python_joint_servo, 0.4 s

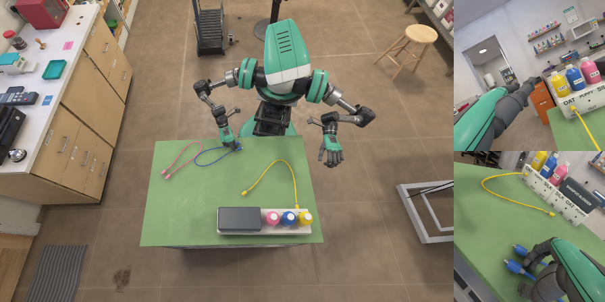R joints 62 65 -28 124 79 -73 14, 523 -185 16, -1 11 -99, 82 56 5, 28, tips 15 25 125, 24 68 126, 7 69 125, -10 40 66, -22 39 60. L joints 59 70 -15 135 32 -79 69, 585 287 170, 63 -2 -78, -74 -33 -59, 0, tips 64 -96 80, 23 -80 104, 4 -84 111, -13 -79 105, -32 -69 91. Torso joints 89. Base. Camera 1086 22 1120, -41 -18 -89, -30 95 -6
right.servo_j([1.087, 1.135, -0.495, 2.160, 1.383, -1.273, 0.245])
right.gripper.move(0.028)
right.move_thumb(0.015, 0.025, 0.125)
right.move_index(0.024, 0.068, 0.126)
right.move_middle(0.007, 0.069, 0.125)
right.move_ring(-0.010, 0.040, 0.066)
right.move_little(-0.022, 0.039, 0.060)
left.servo_j([1.037, 1.218, -0.264, 2.359, 0.557, -1.373, 1.199])
left.gripper.move(0.000)
left.move_thumb(0.064, -0.096, 0.080)
left.move_index(0.023, -0.080, 0.104)
left.move_middle(0.004, -0.084, 0.111)
left.move_ring(-0.013, -0.079, 0.105)
left.move_little(-0.032, -0.069, 0.091)
torso.move(0.089)
base.move(0.000, 0.000, 0.000)

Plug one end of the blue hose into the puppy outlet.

right.servo_j([1.082, 1.132, -0.499, 2.157, 1.377, -1.267, 0.243])
right.gripper.move(0.022)
right.move_thumb(0.015, 0.029, 0.124)
right.move_index(0.024, 0.063, 0.126)
right.move_middle(0.007, 0.065, 0.125)
right.move_ring(-0.010, 0.041, 0.066)
right.move_little(-0.021, 0.039, 0.059)
left.servo_j([1.040, 1.215, -0.267, 2.358, 0.555, -1.373, 1.198])
left.move_thumb(0.065, -0.095, 0.080)
left.move_middle(0.005, -0.085, 0.112)
